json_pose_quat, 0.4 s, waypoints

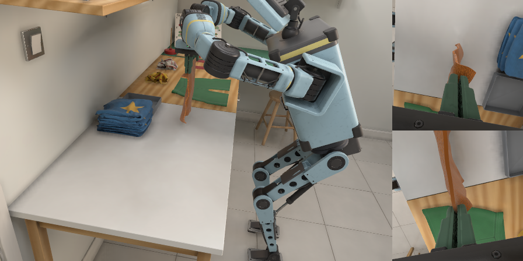R 522 -105 282, -1 0 -100, 100 -1 -1, 3. L 525 96 282, 0 1 -100, 100 -1 0, 2. Base. Camera 334 1334 691, 9 -87 -49, -98 -15 9
{"right": {"position": [0.522, -0.105, 0.282], "rotation": [0.001, -0.709, -0.705, 0.003], "gripper": 0.003}, "left": {"position": [0.525, 0.096, 0.282], "rotation": [0.004, -0.710, -0.704, 0.000], "gripper": 0.002}, "base": [0.000, 0.000, 0.000]}

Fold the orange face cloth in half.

{"right": {"rotation": [0.000, -0.709, -0.705, 0.002], "gripper": 0.000}, "left": {"rotation": [0.004, -0.710, -0.704, -0.001], "gripper": 0.000}}
